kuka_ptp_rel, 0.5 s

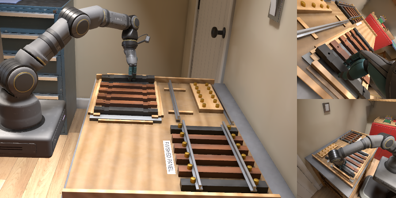R joints -39 48 17 59 -30 96 144, 428 314 66, 1 17 -99, 3 -99 -17, 21, tips 13 23 106, 18 57 107, 2 56 108. Torso joints 463. Base. Camera 406 -1036 578, 6 91 -41, 100 -4 6

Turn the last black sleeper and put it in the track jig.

PTP_REL {A1 -0.06, A2 0.21, A3 0.08, A4 0.43, A5 0.35, A6 -0.04, A7 0.12}
GRIP(6.5)
